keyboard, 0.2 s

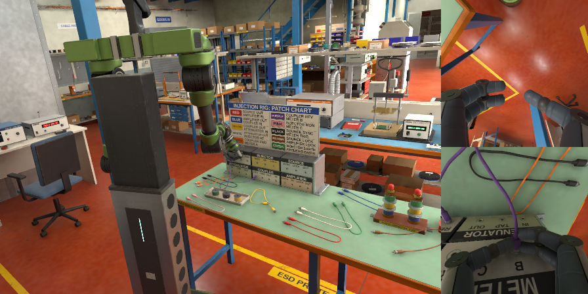R 23 716 1786, 4 97 26, -85 -10 52, 4, tips 0 -8 126, 12 12 130, -12 13 132. L -520 728 1713, -4 96 27, -99 -1 -11, 26, tips 0 22 129, 12 -21 131, -12 -21 131. Base. Camera 838, -3 33 94, 100 9 0

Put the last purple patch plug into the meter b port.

R> w1 x4 thumb 0 -11 7 index 0 10 4 middle 0 11 5
